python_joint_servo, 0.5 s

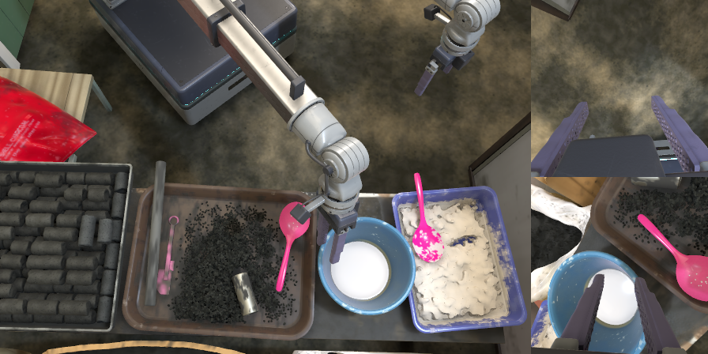R joints 3 202 202 -17 -71 -76, 929 -287 131, 32 -29 -90, -91 19 -38, 38. L joints 0 156 188 0 -90 0, 794 170 108, 0 0 -100, 0 -100 0, 80. Torso joints 307. Camera 989 -497 1063, -26 21 -94, 64 77 0
right.servo_j([0.058, 0.202, 0.202, -0.296, -1.231, -1.332])
right.gripper.move(0.038)
left.servo_j([-0.001, 0.156, 0.188, -0.001, -1.571, 0.001])
left.gripper.move(0.080)
torso.move(0.307)

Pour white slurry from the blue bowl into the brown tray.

right.servo_j([-0.066, 0.214, 0.214, -0.461, -1.315, -0.585])
